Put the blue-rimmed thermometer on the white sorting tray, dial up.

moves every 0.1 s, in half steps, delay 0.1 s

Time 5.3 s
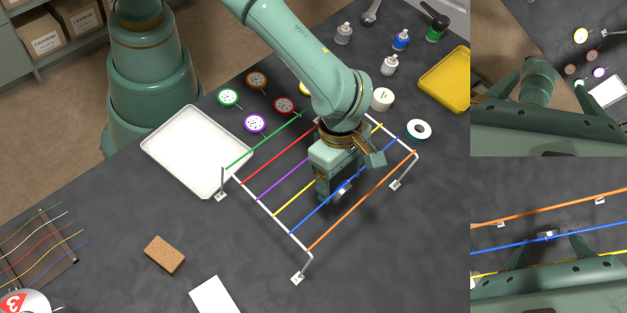C559 R555669337521595477425500434075e497601403 L530639441500600499481499402110e538573513

R504514495
hold
hold
R498498501500500500471
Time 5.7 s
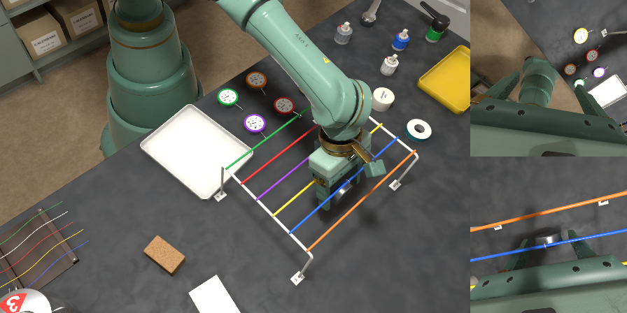C559 R556672336521595477425501434075e497601400 L530639441500600500481499402110e538573513

hold
hold
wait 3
R500494500
R500488500
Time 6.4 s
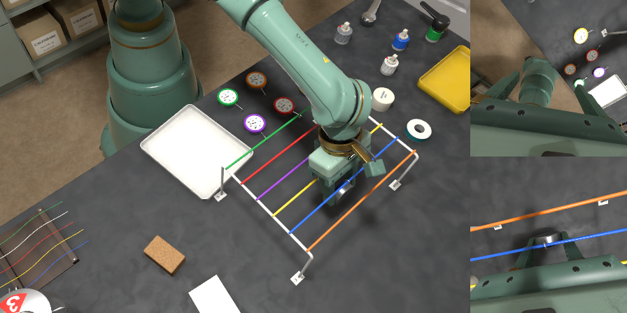C559 R556672336521595477425501434049e497601400 L530639441500600500481499402110e538573513

R497486502501500502500
R493486508504500505500
R490484513506500505500
R488482514508500507500
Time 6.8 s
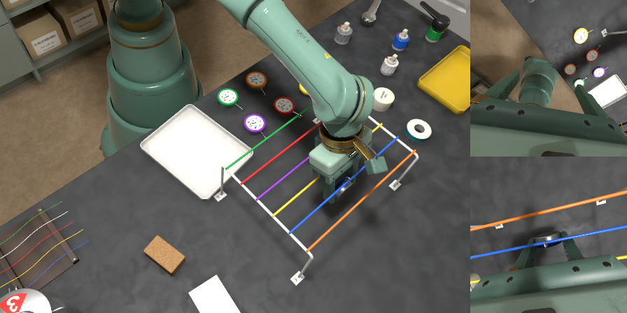C559 R555670337519596478425500434049e498601401 L530639441500600500481499402110e538573513

R488482511509500508500
R492478509512500509500
R494468505514500512500
R497456502516500515500
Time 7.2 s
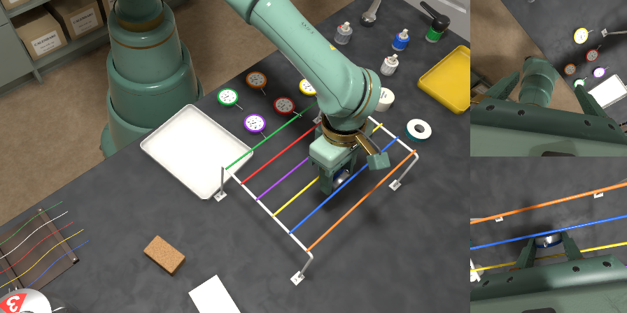C559 R553666339514598485425500434049e499599402 L530639441500600500481499402110e538573513

R499440498522500519500
R499430498524502519500
R485428506525512514500
R466434521525522506500
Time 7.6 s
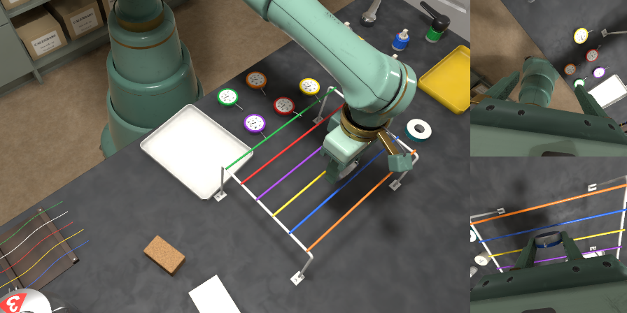C559 R553654339502600499424501435049e505592394 L530639441500600500481499402110e538573513

R444448532525526504500e499504518
R430466540525526504500e496512528
R423482540525528504500
R421492542525528504500
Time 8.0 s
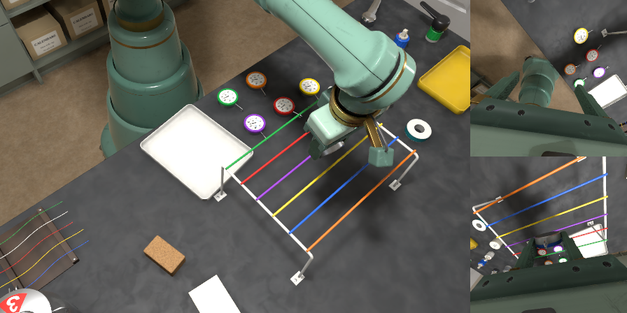C559 R542643345500599517414508450049e505591398 L530639441500600500481499402110e538573513

R420500540526528505500
R420506540526526505500e521470524
R420512540525526504500e532452519
R422518543525526504500e529452506
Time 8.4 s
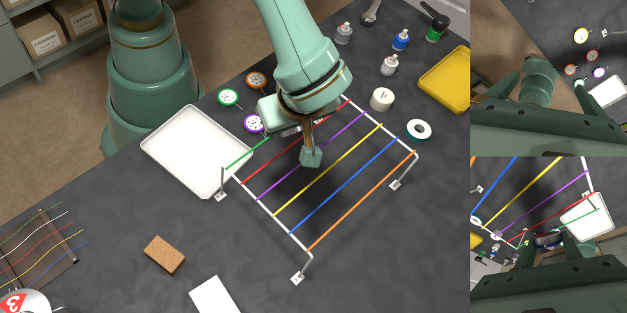C559 R525642353503594534405514471049e507590405 L530639441500600500481500402110e538573513

R424524542526526505500e521462492
R426528538525526506500e514474479
R429534536524526505500e509484468
R432540536525526504500e498500464
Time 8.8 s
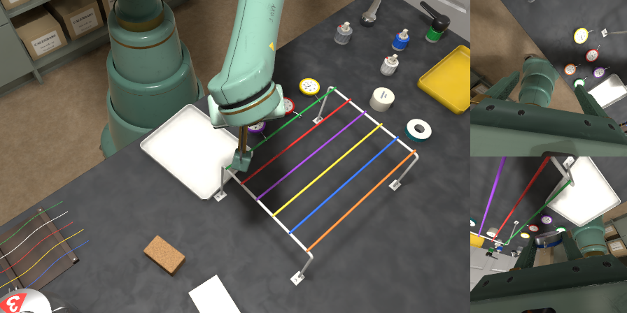C559 R509647361510587549401515493049e512582404 L530639441500600500481499402110e538573513

R435546534525526504500
R440554530525526504500
R449562526525528504500
R458566521522528503500
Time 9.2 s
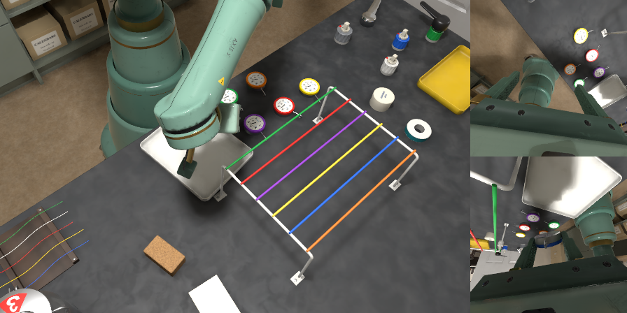C559 R496657368519577561402512515049e509585396 L530639441500600499481499402110e538573513

R468570517522526503500
R475574514522526503500
R484566509521524502500
R492556506518522501500
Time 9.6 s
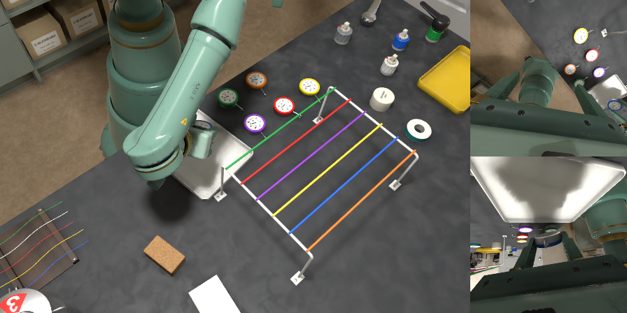C559 R489672372530565569407505536049e498598390 L530639441500600499481499402110e538573513

R497540502511516502500
R498524501
R500510500500502500500
hold
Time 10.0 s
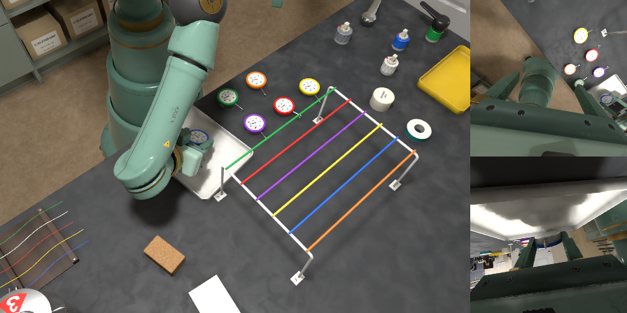C559 R488682373538559572411500547049e489606387 L530639441500600499481499402110e538573513

hold
hold
R500512500
R500524500
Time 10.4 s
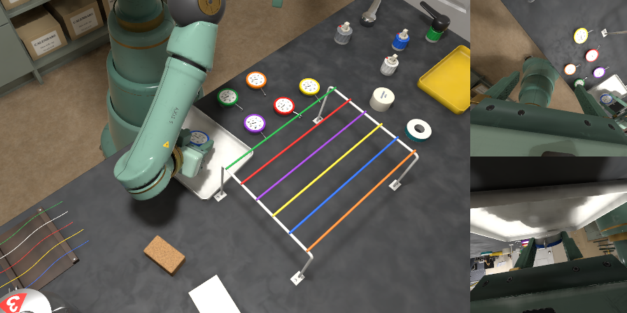C559 R488682373538559571412500547049e489606387 L530639441500600500481499402110e538573513

R496528498498500501500
R495522494
R496512495499502498497
hold
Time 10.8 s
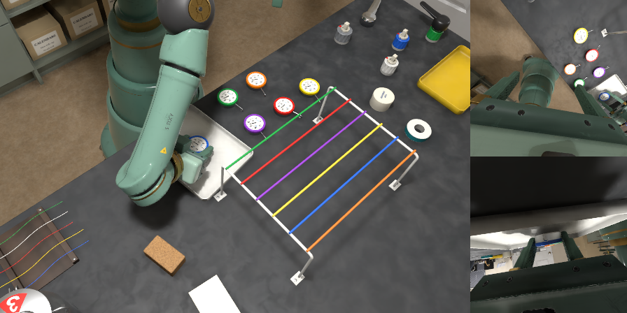C559 R487688372538559571412500547049e484609386 L530639441500600499481499402110e538573513

R499500498498500501500
hold
hold
hold
R498500501500500500522
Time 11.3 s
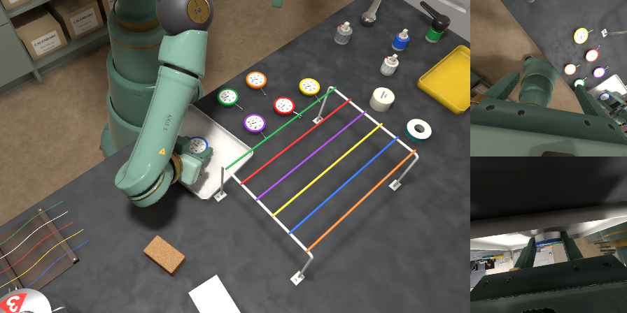C559 R487688372538559571412500547049e484609386 L530639441500600500481499402110e538573513

hold
R500498500
hold
R499484498
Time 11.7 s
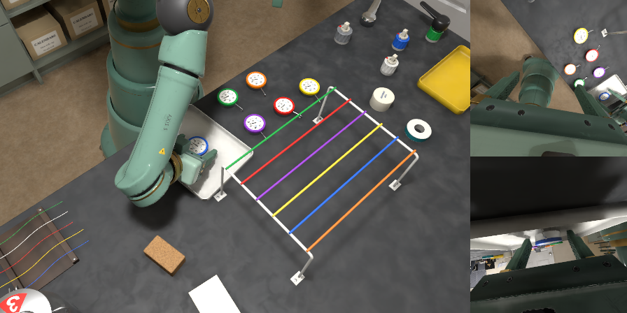C559 R487688372538559571412500547071e484609386 L530639441500600500481499402110e538573513

R498460497
R494434489e546462488
R490412480e559438466
R486402475
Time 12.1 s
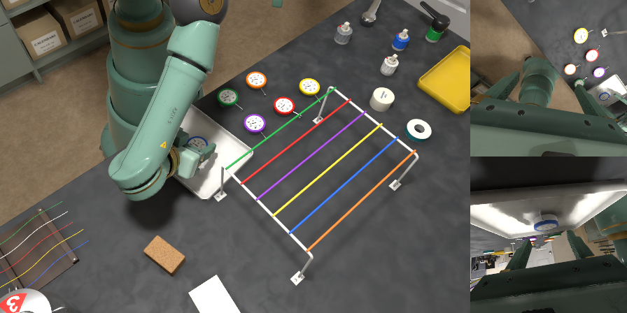C559 R486677370538560570412500548071e490605386 L530639441500600500481499402110e538573513

R484402475
R487428482
R492464493
hold
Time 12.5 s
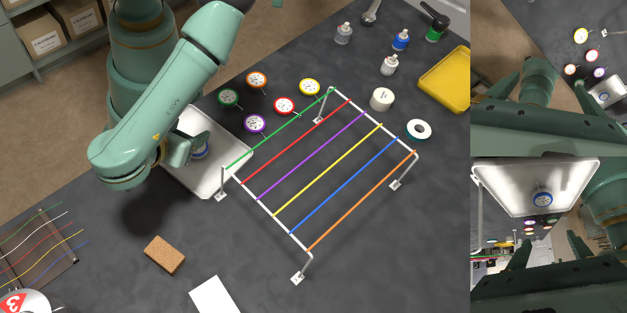C559 R484660365539560570412501548071e500590376 L530639441500600500481500402110e538573513

hold
hold
hold
hold
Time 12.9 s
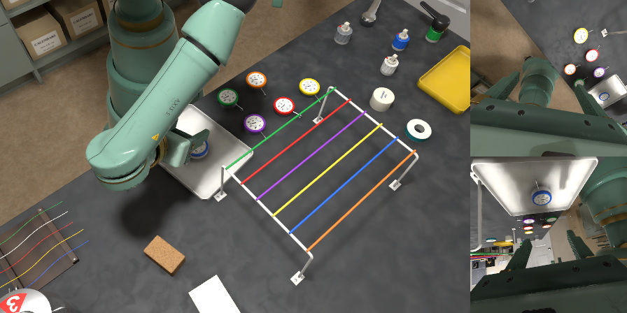C559 R484660365538559571412500547071e500589375 L530639441500600500481499402110e538573513

hold
hold
hold
hold
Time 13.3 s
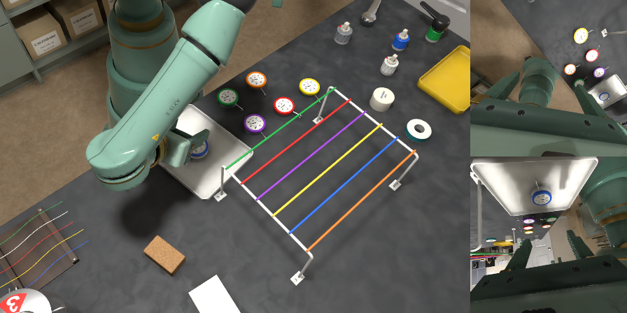C559 R484660365538559571412500547071e500589375 L530639441500600500481499402110e538573513

hold
hold
hold
hold
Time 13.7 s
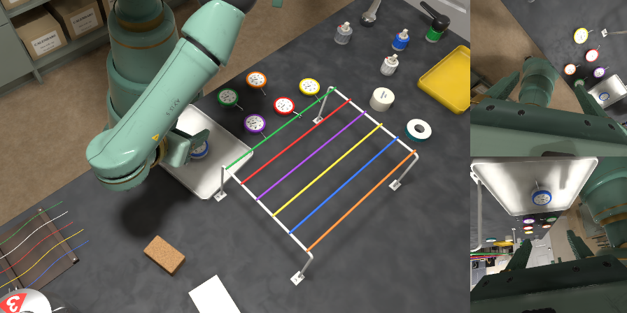C559 R484660365538559571412500547071e500589375 L530639441500600500481499402110e538573513

done
